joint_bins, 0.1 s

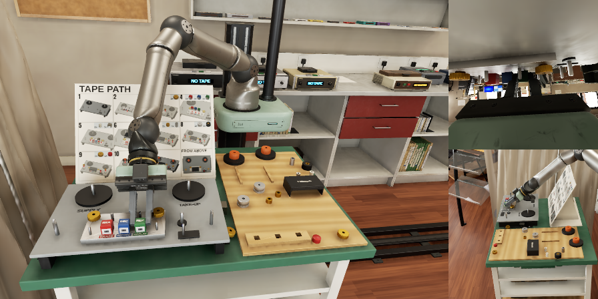R joints 56 62 32 78 74 11 60, 720 -369 79, 82 0 -57, 1 100 0, 21. Torso joints 577. Base. Camera 1234 -292 509, -88 17 -45, 16 99 5

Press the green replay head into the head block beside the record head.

127 128 127 128 128 128 129 71 128 128 128 128
